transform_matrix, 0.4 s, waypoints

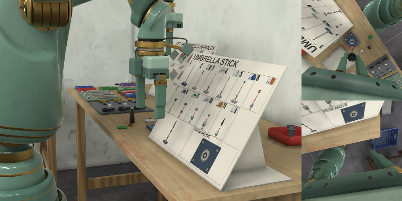R 291 -407 162, 0 0 -100, 0 -100 0, 110. L 471 -62 263, 1 -1 -100, -57 82 -1, 24. Base. Camera -29 -1226 353, 36 91 -19, 93 -36 1
right matrix: 1.000 -0.001 -0.001 0.291 -0.001 -1.000 0.000 -0.407 -0.001 0.000 -1.000 0.162; gripper: 0.110
left matrix: -0.818 -0.575 0.005 0.471 -0.575 0.818 -0.007 -0.062 0.000 -0.009 -1.000 0.263; gripper: 0.024
base: 0.000 0.000 0.000

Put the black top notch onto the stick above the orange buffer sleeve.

right matrix: 1.000 -0.001 -0.001 0.291 -0.001 -1.000 0.000 -0.407 -0.001 0.000 -1.000 0.161
left matrix: -0.819 -0.574 0.005 0.471 -0.574 0.819 -0.009 -0.062 0.001 -0.010 -1.000 0.259; gripper: 0.015
